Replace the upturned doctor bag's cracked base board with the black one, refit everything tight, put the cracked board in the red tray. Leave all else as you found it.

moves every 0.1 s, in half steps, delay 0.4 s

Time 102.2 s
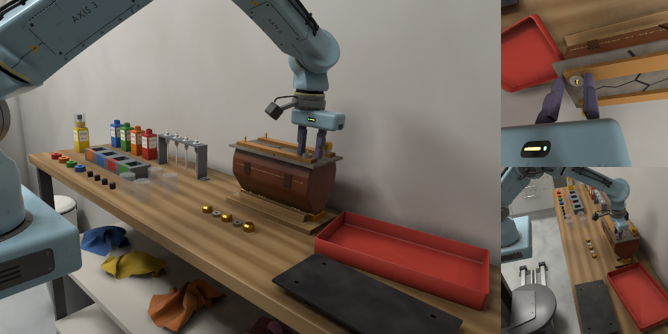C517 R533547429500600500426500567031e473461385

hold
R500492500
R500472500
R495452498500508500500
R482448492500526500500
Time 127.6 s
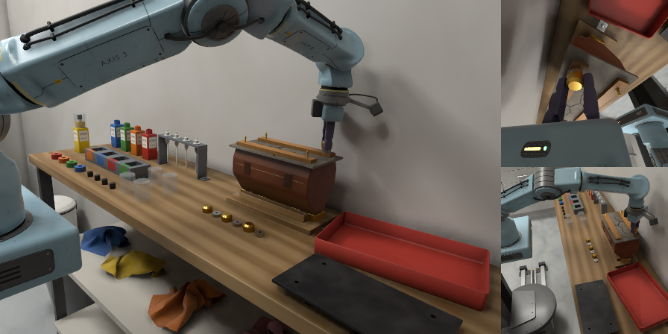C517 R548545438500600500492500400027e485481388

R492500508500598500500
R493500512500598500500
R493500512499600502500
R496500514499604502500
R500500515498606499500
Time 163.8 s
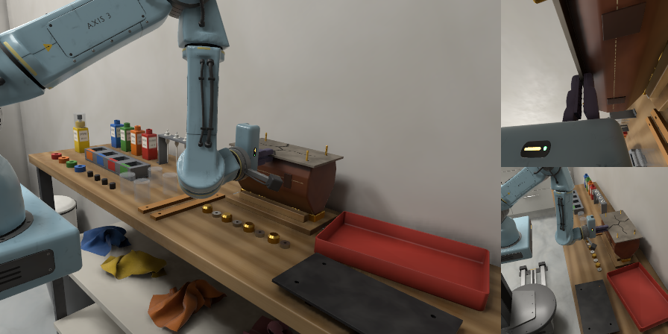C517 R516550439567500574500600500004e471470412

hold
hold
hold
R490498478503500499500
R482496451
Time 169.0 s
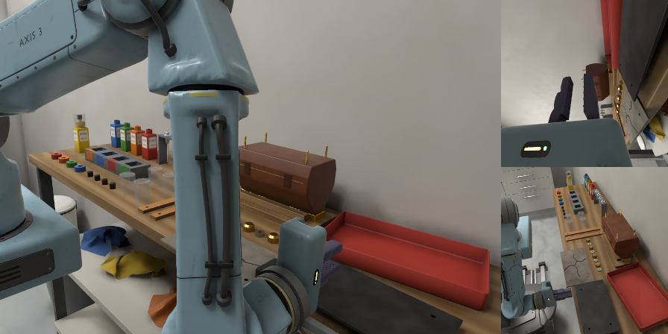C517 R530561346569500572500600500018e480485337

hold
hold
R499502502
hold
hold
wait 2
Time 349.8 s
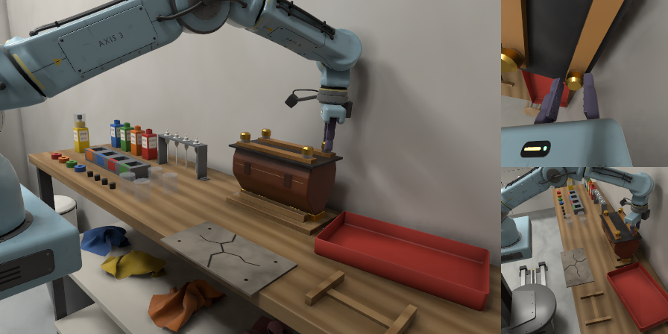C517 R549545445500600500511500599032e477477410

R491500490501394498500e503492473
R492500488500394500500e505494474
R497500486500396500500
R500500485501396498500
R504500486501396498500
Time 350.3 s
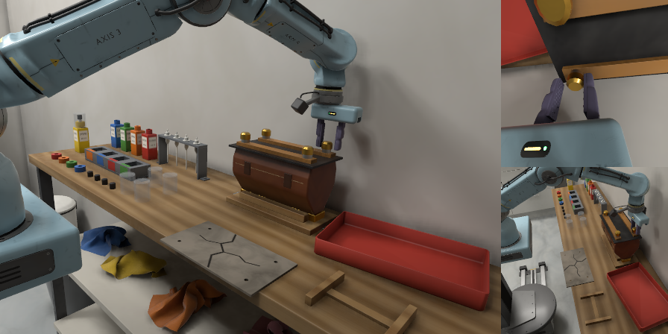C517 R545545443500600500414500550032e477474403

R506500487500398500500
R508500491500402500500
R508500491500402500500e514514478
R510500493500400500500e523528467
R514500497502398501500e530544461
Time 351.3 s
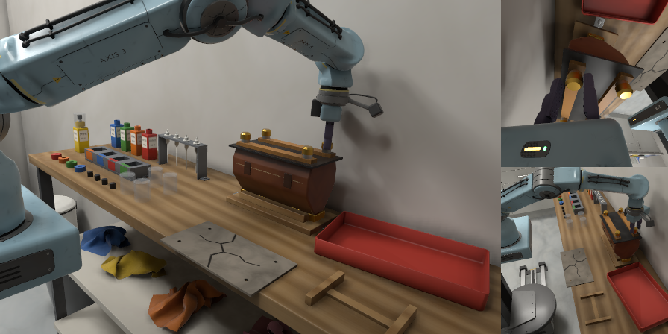C517 R548545438500600500483500402032e484479388

hold
R499500502500504500467
R499500502500516500500
R495502502500550500500e486478518
R490502502500586500500e472458538
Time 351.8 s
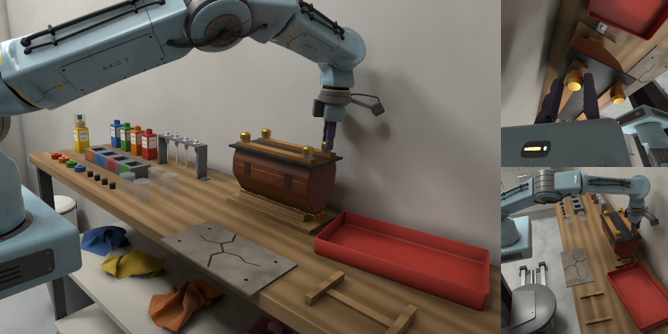C517 R548545438500600500495500400032e486483386

R490502502498602499500e471460542
R491502505497602501500e480476531
R493502506499600502500
R495502507499600502500
R496502509499602502500
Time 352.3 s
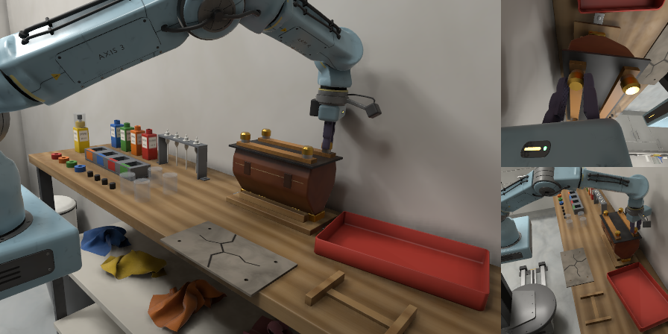C517 R547545439500600501452501413023e483478390

R498502510499606502500
R500502509499606502500
R504502511499608502500
R507502510499606502500
R509502508499606502500
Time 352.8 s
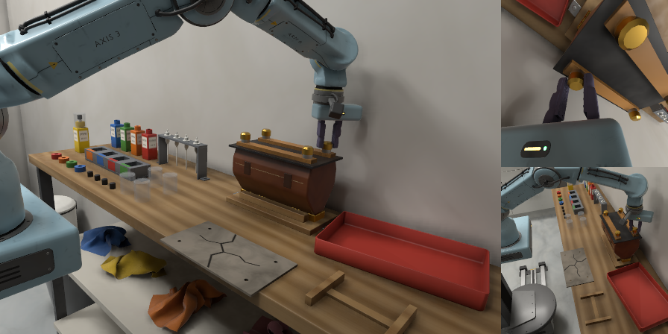C517 R545545441500600501401501489023e479474397

R510502507499610502500
R513502506499612502500
R514502502499610502500e503518519
R515502500499610502500e503518514
R515502496500612500500
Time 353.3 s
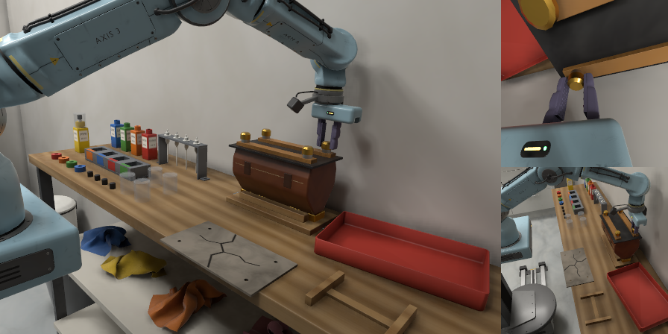C517 R546545444500600500430500571023e477474404

R516502494500612500500
R513502490499614502500
R508502491499596502500
R505502493500554500500
hold
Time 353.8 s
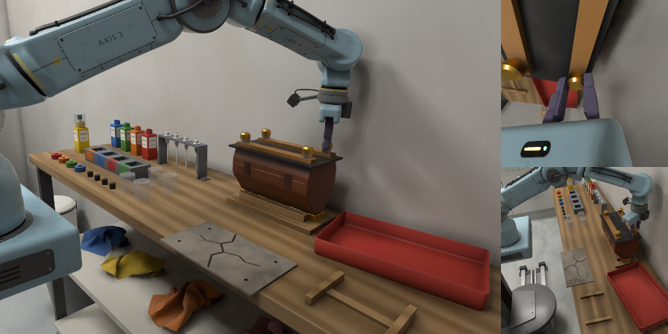C517 R549545444500600500537500593024e477477410

hold
R500502500500500500510
R500502500500500500506
hold
hold
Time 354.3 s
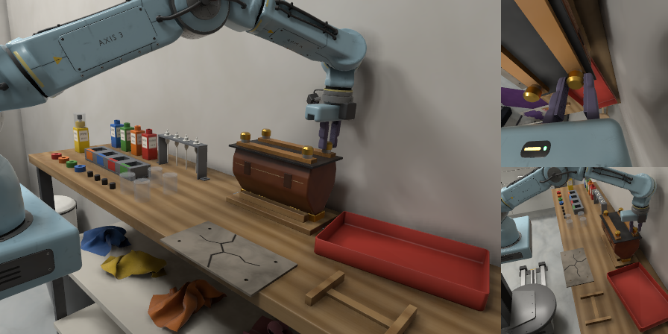C517 R551545443500600500580500560024e476479412

R500498500
R501484503
R503468503
R494468493500484500500
R479480478500462500500
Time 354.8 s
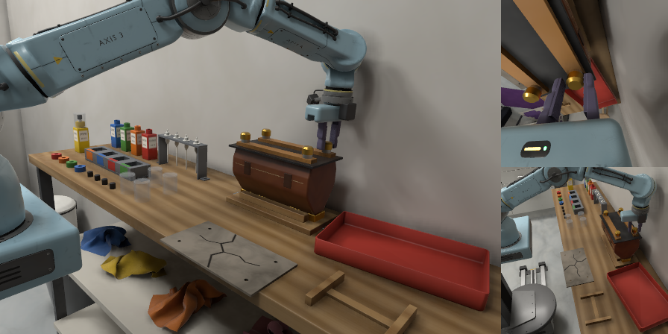C517 R551546443500600500580500560030e476479412

R464484458500436500500
R451482443500414500500
R443486436500400500500
R438494431501392498500e465426426
R435510428501388498500e467438420
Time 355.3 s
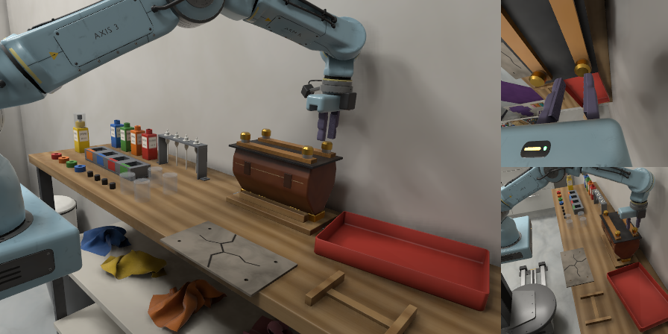C517 R548540440500600500567500575030e475474410

R435522428498388499500e473454427
R436536431498388499500
R438546431500390500500
R437556429500390500500
R440562432498392499500
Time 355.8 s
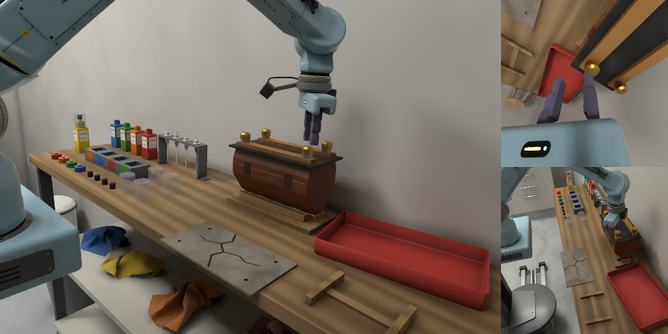C517 R532539422500600501475500597030e465454392

R455564434498392490500
R474564439497394481500
R491558455503396469500
R501550478511398461500e506510446
R495538498517414462500e506512452
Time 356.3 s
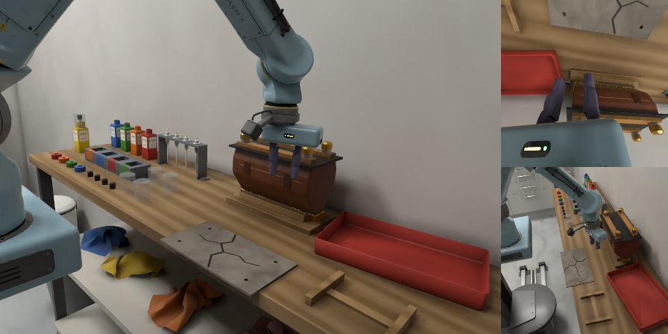C517 R515553404501600500404501528030e461448375

R488532508522432466500
R482526512524450469500
R485520504525472474500e508504517
R487512499526490476500e513510506
R489512491528496475500e519520478
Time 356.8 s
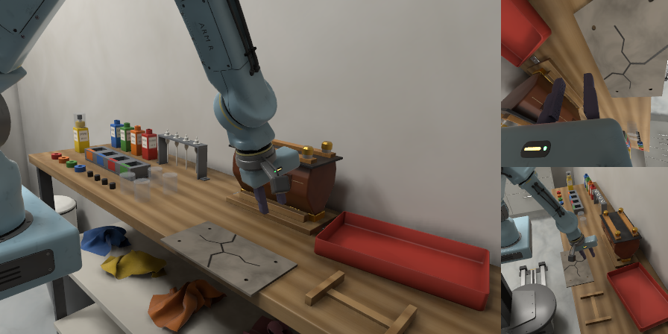C517 R512566396524596516420529448030e462450361

R489512486532498472500e525534452
R485510480535500470500e530548432
R481506474536500468500e528558416
R476502470534500467500e524568401
R472498468535500470500
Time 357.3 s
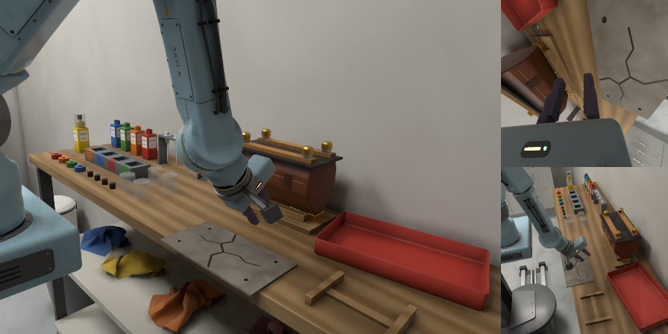C517 R508572396542578547448563443030e465453360

R468494464536500468500
R464490458536500468500
R457486453536500468500
R456484450535498470500
R461486455531498474500
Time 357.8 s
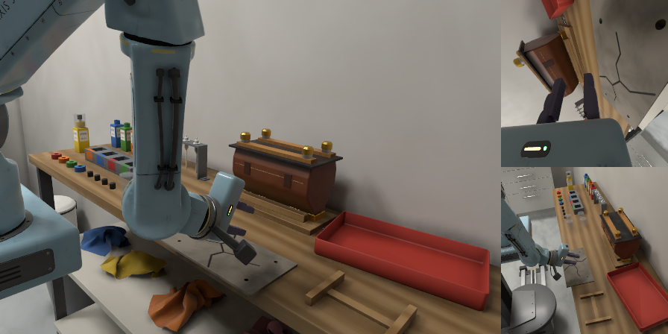C517 R501572388561544566471590468030e471469337

R470490465521500483500
R480494480513500490500
R491496492
hold
hold
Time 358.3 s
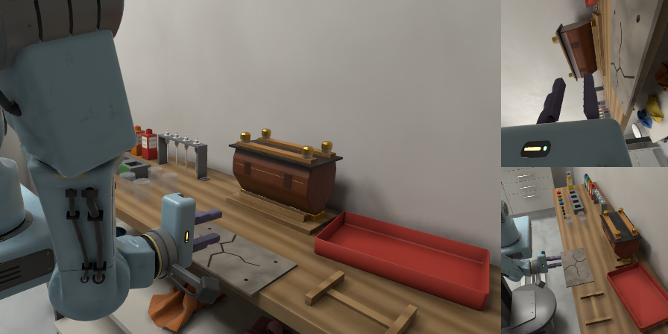C517 R490569376568505573497600496030e464490308

hold
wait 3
R494518504
R487538510
R481554514
R476564516
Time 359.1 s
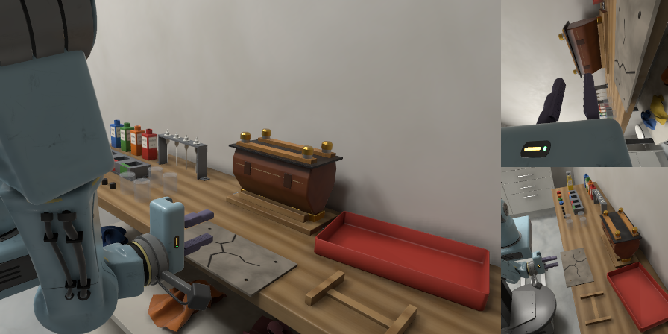C517 R488568374568500574500600500030e461493304

R475566517
R479564519
R493546525
R508528527
R515510526500498500500
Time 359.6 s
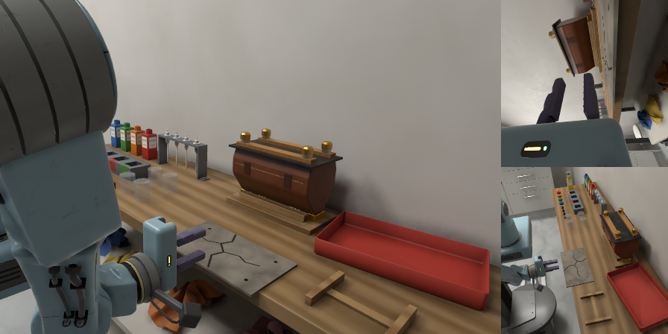C517 R485577377568500574500600500030e465507302

R515500520
R510498511
hold
R500498500
hold
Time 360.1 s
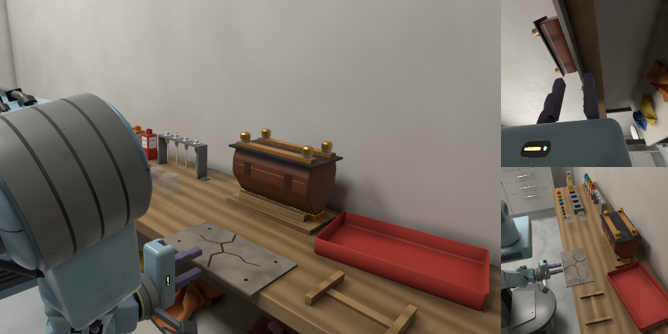C517 R483589384567500574500600500030e469521305

R500500500500500500470
hold
hold
hold
hold
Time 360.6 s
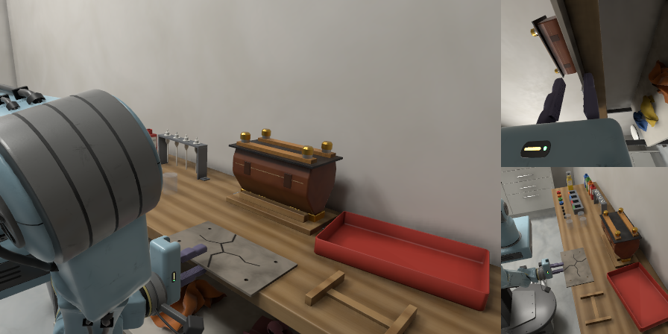C517 R484589385567500574500600500030e470521306

hold
R500500500
R505488498
R513474495
R533462488497500501500
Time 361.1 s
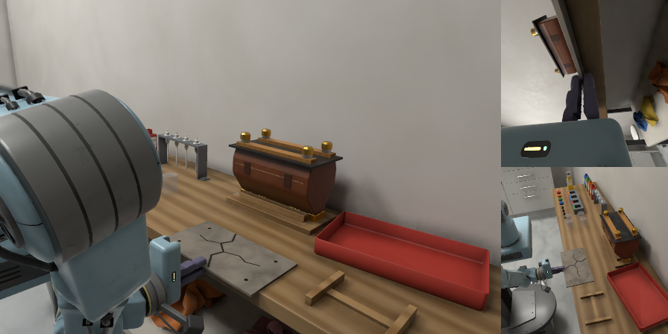C517 R484589385567500574500600500004e470521306

R555456480497500503500
R569454478497498503500
R576454476496498505500
R581460479494498504500
R582468481494498504500
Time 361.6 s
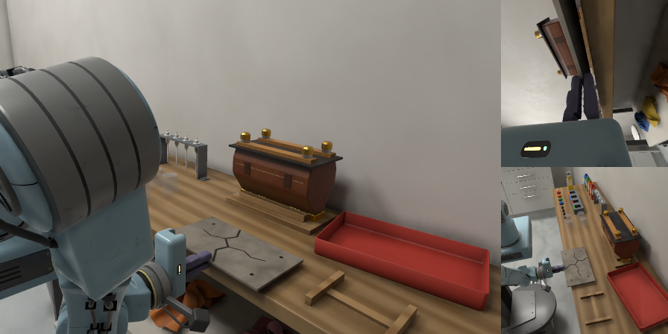C517 R488584384567501574499600499004e470513307

R588474484493498506500
R589478487493498506500
R591480487493498506500
R592482490491498505500
R589482495491496505500
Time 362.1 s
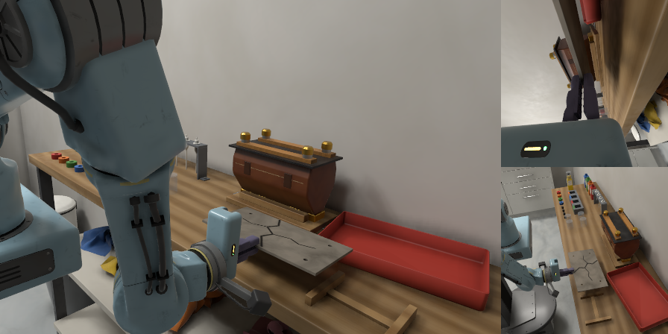C517 R509573378565508575494600494004e469491313

R590484500493496506500
R589486506493496506500
R585490515491496505500
R585494524491494505500
R585498531491494505500
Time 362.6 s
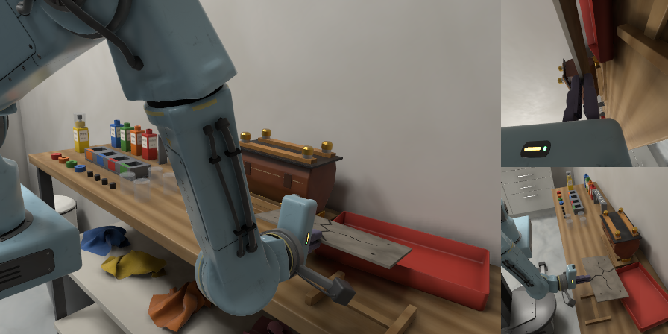C517 R534568375562518577489598486004e472483324

R582500532491494505500
R574500530493494506500
R559500524494496504500
R541500516497498503500
R519500506
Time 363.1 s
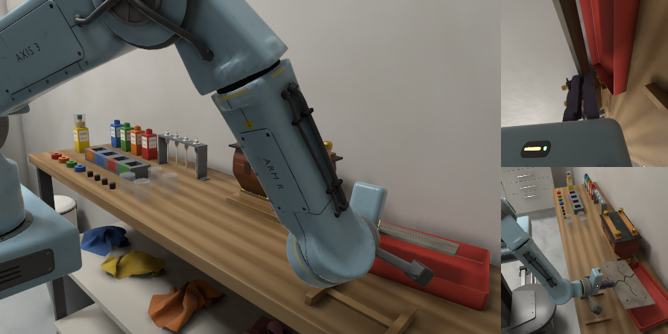C517 R558566379556528578484596477004e480485336

R505500502
hold
hold
hold
hold
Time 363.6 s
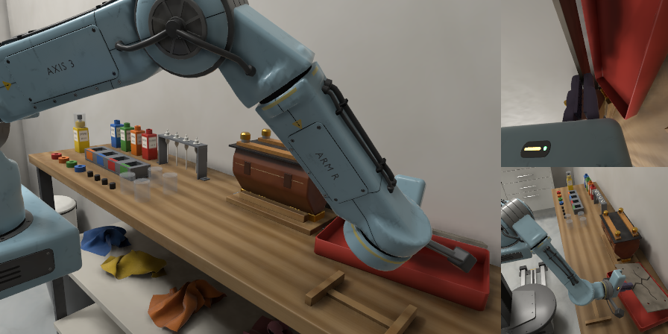C517 R572566385552534578481594472004e486491345

hold
R503516503
R504532506
R507542510
R507540510
R507536510
R507524510
R504510506
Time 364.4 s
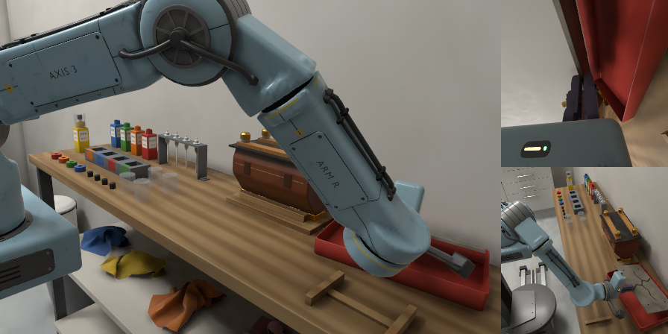C517 R572570385552534578481594472004e487494345

hold
hold
hold
R500500500500500500532
hold
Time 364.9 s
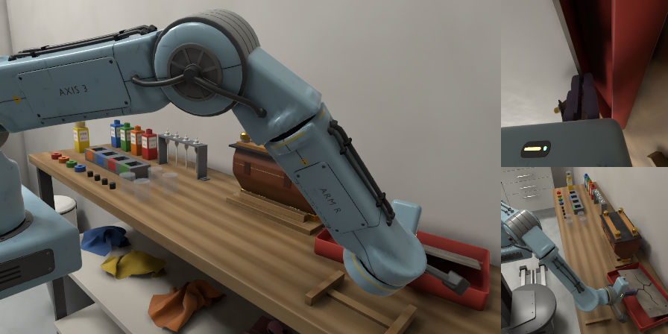C517 R574577388552534578481594472004e490501347

hold
hold
hold
hold
R498504499494500504500
R498508499485500509500
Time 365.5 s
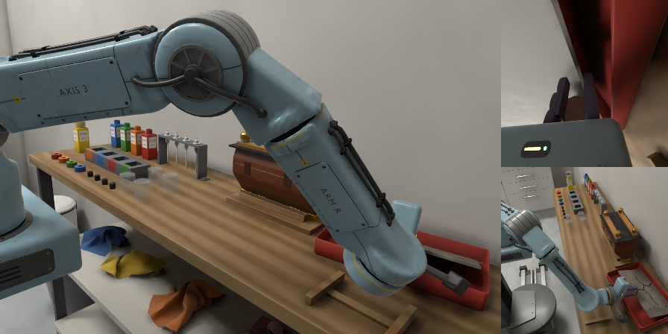C517 R574577388552534578481594472030e490501347

R498512499476500516500
R499516497470500519500
R497516497467500520500
R497516497469500521500
R497514497469500521500
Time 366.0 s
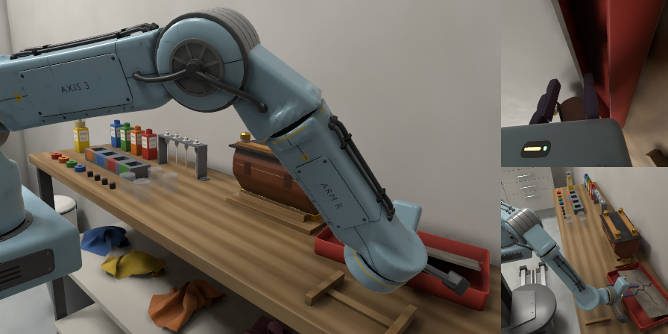C517 R574578388551540576478592467038e490500349

R497514497467500520500
R497514497467500520500
R497514497467500520500
R497512497470500519500
R499508497472500518500
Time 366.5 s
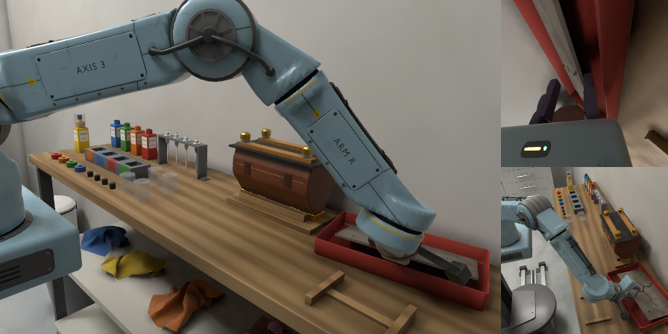C517 R573583386540569561462573443038e491494364

R497502497481500514500
R495494496
R496484494
R496478494
R494466493
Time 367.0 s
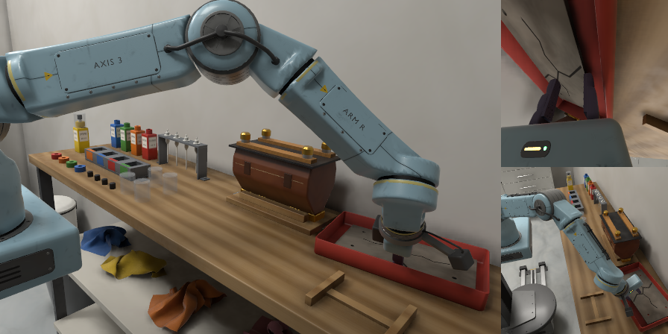C517 R572585385527588540451548427038e492496380

R492450492
R494444493
R495454496
R495470496
hold
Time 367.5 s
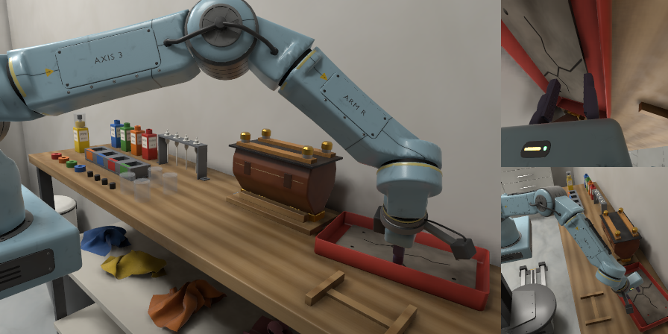C517 R571581384523591534449541424038e490492382

hold
hold
hold
R500476500500500500534e492484494
R497450497
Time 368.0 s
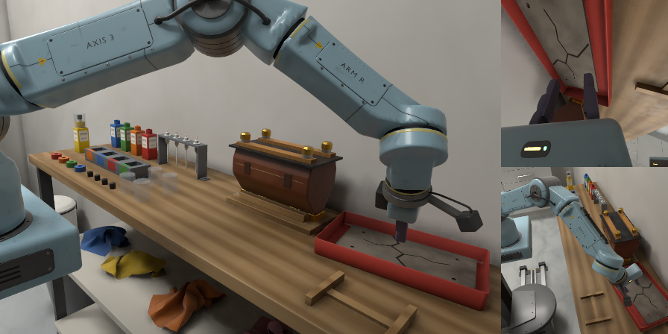C517 R570570383523591534449541424038e488485381

R485424485
R472416470
R460416456
R454428449
R460446456
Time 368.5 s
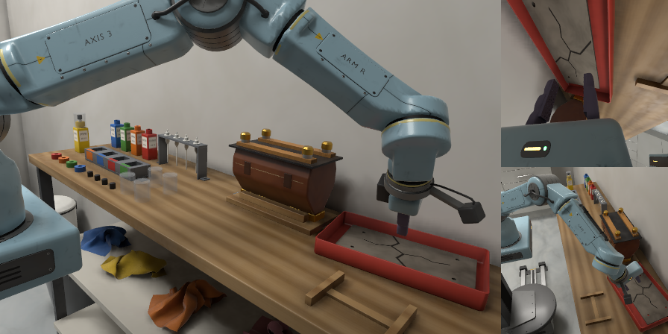C517 R570565382523591534449541424046e486482381

R472462470
R487482485
hold
hold
hold
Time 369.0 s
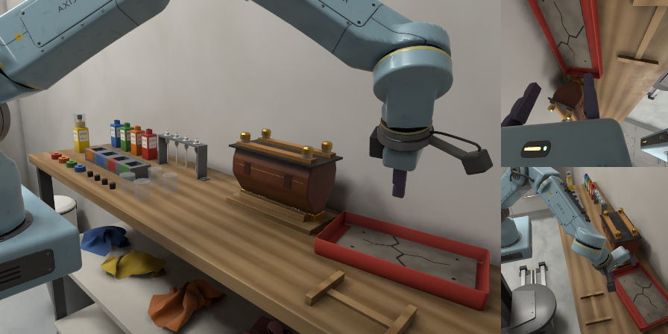C517 R561546373523591534449541424072e476465377

hold
hold
hold
hold
hold
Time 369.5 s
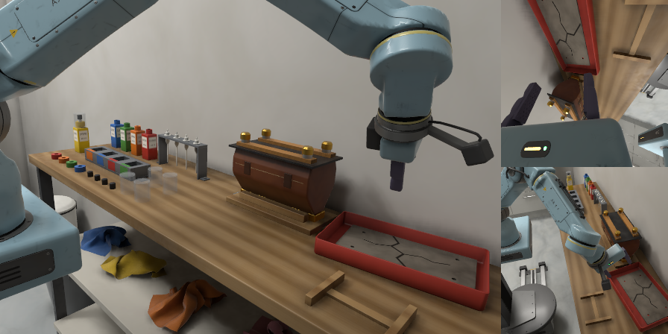C517 R558543370523591534449541424072e475463376

hold
hold
hold
hold
